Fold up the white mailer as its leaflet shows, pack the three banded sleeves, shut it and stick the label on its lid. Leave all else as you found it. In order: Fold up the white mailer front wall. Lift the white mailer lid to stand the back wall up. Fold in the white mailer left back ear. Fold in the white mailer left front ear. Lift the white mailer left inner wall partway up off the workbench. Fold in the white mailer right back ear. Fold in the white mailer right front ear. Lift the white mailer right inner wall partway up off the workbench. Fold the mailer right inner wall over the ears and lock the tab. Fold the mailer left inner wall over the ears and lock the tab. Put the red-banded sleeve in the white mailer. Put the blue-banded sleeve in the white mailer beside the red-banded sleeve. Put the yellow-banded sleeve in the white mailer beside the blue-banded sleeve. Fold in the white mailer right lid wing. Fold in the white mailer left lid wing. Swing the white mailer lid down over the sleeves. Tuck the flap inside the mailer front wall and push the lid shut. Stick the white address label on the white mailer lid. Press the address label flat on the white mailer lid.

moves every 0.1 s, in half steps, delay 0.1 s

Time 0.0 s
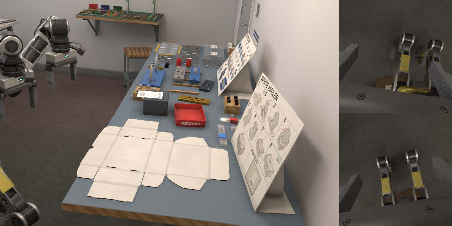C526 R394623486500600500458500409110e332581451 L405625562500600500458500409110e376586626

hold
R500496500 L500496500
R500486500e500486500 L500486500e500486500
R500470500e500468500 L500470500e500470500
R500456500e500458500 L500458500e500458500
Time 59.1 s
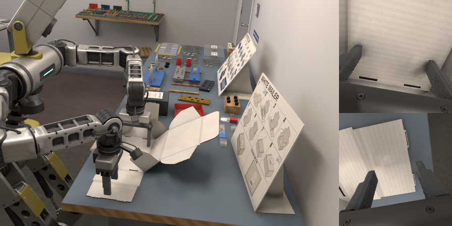C526 R469662458501600507488507401060e407610416 L478670533500600500401500513100e465607603

hold
hold
R500516500 L498524499
R499530502 L498526499
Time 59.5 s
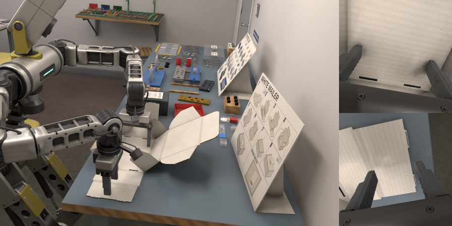C526 R469663458502600507488507401060e407610416 L478670533500600500401500513100e465607603

R499538502
R501534503
R502522501
R504508502
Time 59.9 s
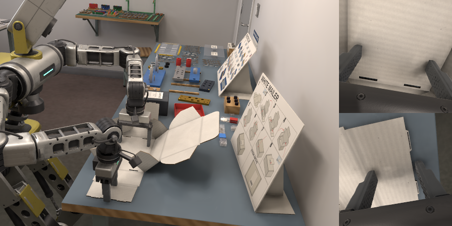C526 R469670459501600507488507401060e407612416 L478670533500600500401500513100e465607603

R504506511 L498526495
R505506521499498502500 L497526492
R504504522496498503500
R504500518493500501500
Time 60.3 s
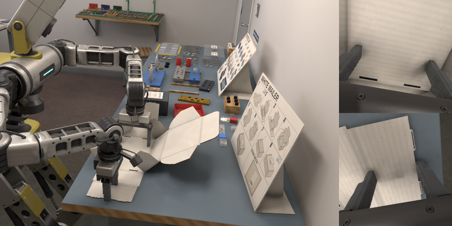C526 R469670460500600504488504401063e409613417 L478670533500600501401500513100e465607603

R504494518484498501500e528488512
R504488518480498504500e538490519
R506472523500498500507e516492508
R505458530529498496500e486492493
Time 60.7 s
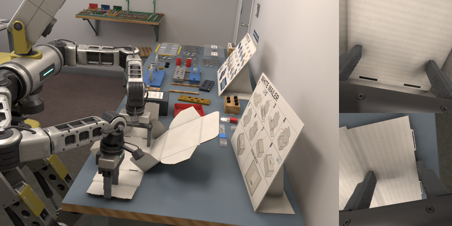C526 R469666460499600492487492401064e414611419 L478670533500600501401500513100e465606603

R506450537544498493500e471492486
R508454542547498495500e471492486
R509464549540498496500
R508474547530498497490
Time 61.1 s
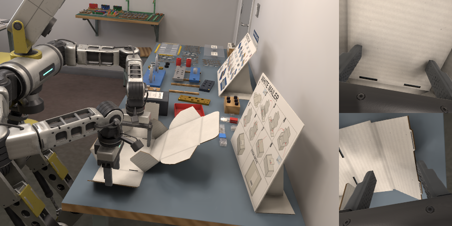C526 R469657464502599515488515402063e409609417 L478670533500600501401500513100e465607603

R504490513514498498500
R499508475503498499500
R497532452496500500500
R498550450493500501500
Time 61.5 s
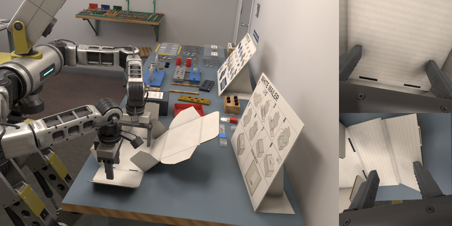C526 R469654464503598520489520403054e408608416 L478670533500600501401500513100e465607603

R499564466495500502500
R500564487
R503540508510500498500
R505508525520500496500
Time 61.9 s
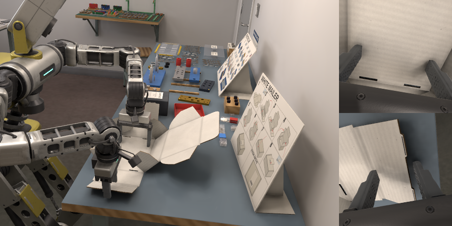C526 R469667459502598519488519403054e404612415 L478670533500600501401500513100e465607603

R505486525523500498500
R505478521521500499494
R504476522514500498500
R505480525510500498480
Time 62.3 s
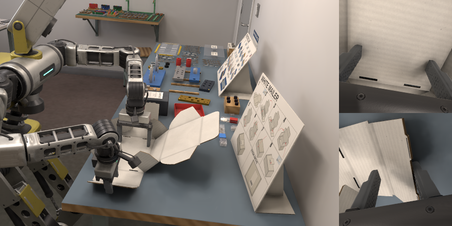C526 R469664463504595532489532406048e403612414 L478670533500600501401500513100e465607603

R506496523
R505510521502500501479
R503518508 L497524496
R502518496500500500492 L498522499
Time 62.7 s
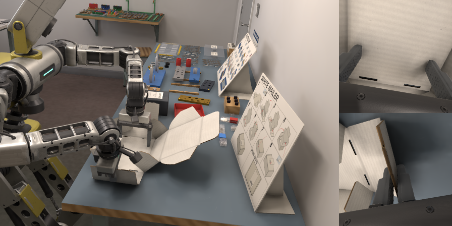C526 R470663468504594534489535407008e404612415 L478670533500600500401500513100e465607603

hold
R502506496 L497522501
R502502496
hold
hold
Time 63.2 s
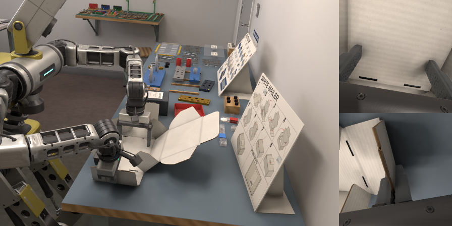C526 R470664468504594535489535407002e404613415 L478670533500600500401500513100e465607603

R502492496493502501500
R504480497488502501500
R504462504477502502500
R506450514467500504500e551470519
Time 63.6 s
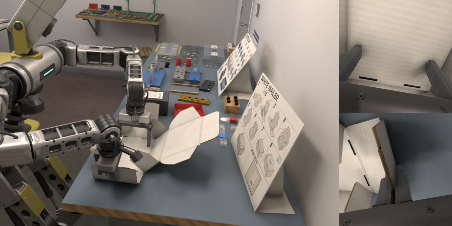C526 R470662468504595530489531405002e405612415 L478669533500600500401500513100e465607603

R508442529457500505500e576464536 L499522502
R508442542454500506500
R509448554453500505500
R512458562452500507500e601450584
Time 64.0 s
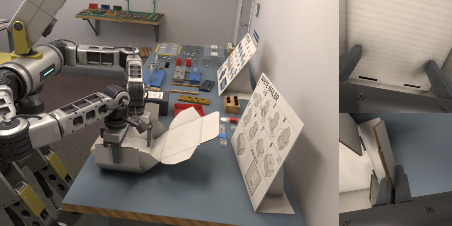C526 R471650476500600501488501401002e419606422 L478669532500600500401500512100e465607603

R513470569452500507500e596436599
R512480566457502505500e580434605
R506488541477502502500e541452565 L498522504
R504492509503500499500e499474506
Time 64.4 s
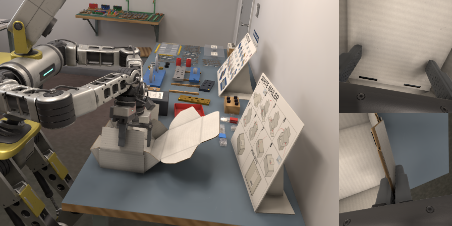C526 R473645489496595468489468406002e439595442 L478669532500600499401500512100e465607603

R500500469538500495500e442492428
R496506440567502491500e390520376
R493516425583502490523e357552366
R491520424585502491500e351562392
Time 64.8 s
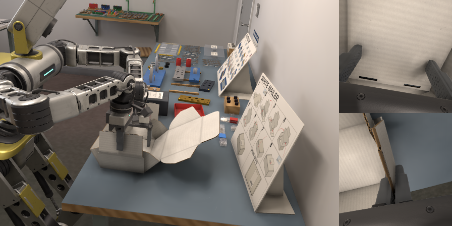C526 R472647480501600509488509401022e421597424 L478670532500600499401500512100e465607603

R491502428569502492511 L498510504
R495464435544502493500 L498490504
R495448439522500496500 L497460505500502500503
R491458433510500498500 L500424504
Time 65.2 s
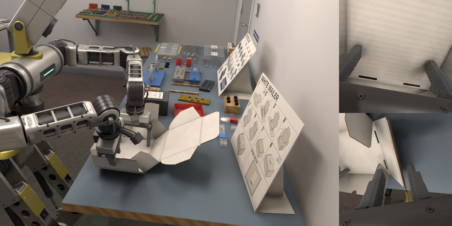C526 R470643467505590543489543410033e403602414 L478668533500600500401500513100e465606603

R487486427504500500503 L501410503
R489512423 L502408501
R491536437504500500500 L507418513500498500503
R496556462 L515432532e492460521
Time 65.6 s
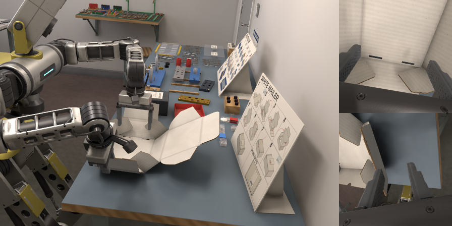C526 R468642450506588547490548413036e394604412 L478647534500600499401500513106e464596605

R499566497504500500500 L525462553
R503564530 L533500568
R505554543504500500504 L529528559
R505540538504500500500 L514538530
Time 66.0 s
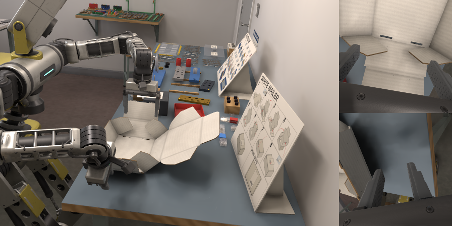C526 R468654453506587549490550414036e394606412 L484644545500600499401500512106e462594613

R502524523e507496499 L497534505
R502510510e502494501 L482524500
L478514504501500498492
L476516504502500501500
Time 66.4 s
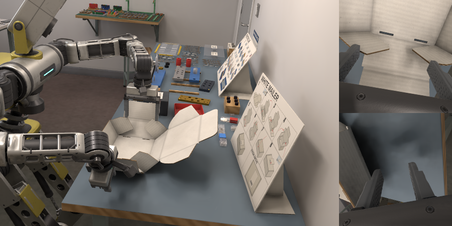C526 R469658457506586551490551415040e395606412 L483649547501600499401501512106e462597616

L484518501501500503478
L489524499
L496522496501500503479
L495528493
